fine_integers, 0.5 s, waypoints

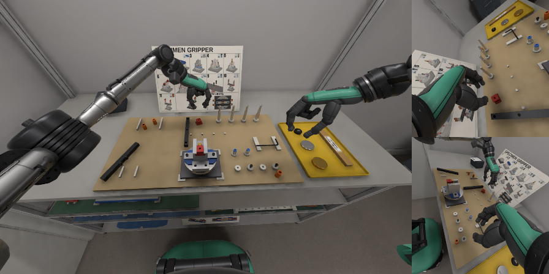R 405 -284 184, -24 24 -94, 71 70 0, 25, tips 15 26 124, 24 67 125, 6 67 126, -10 40 66, -21 39 60. L 631 -5 116, 1 -4 -100, -26 96 -4, 28, tips 15 -25 125, 24 -68 126, 6 -68 125, -10 -40 66, -22 -39 59. Base. Head -3 40. Camera 147 -5 455, 67 -4 -74, -5 -100 1
40456,-28392,18432,-10883,-25983,-1846,2545,1513,2635,12411,2397,6677,12502,606,6684,12571,-1014,4036,6587,-2114,3919,5962,63093,-515,11577,-4157,31053,-626,2816,1504,-2520,12451,2390,-6830,12559,610,-6842,12516,-955,-3987,6634,-2153,-3911,5933,0,0,0,-517,6956

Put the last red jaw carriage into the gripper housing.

40480,-28374,18430,-10883,-25981,-1842,2536,1442,2611,12412,2401,6681,12500,600,6640,12569,-1018,4038,6604,-2163,3948,5940,63121,72,4002,-4563,30993,-622,2808,1506,-2561,12457,2388,-6836,12557,607,-6849,12513,-957,-3987,6644,-2132,-3866,5917,23,2,-1,-517,6949
